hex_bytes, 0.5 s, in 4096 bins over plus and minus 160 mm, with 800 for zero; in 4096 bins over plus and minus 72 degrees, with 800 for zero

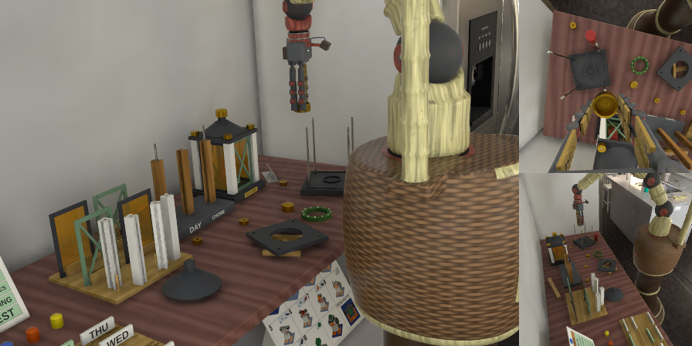R 98 404 1890, -1 100 0, -34 0 -94, 49. Base. Camera 697, -2 31 95, 100 7 0

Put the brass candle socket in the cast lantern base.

AF84E9B3A7FE804749B98800800800
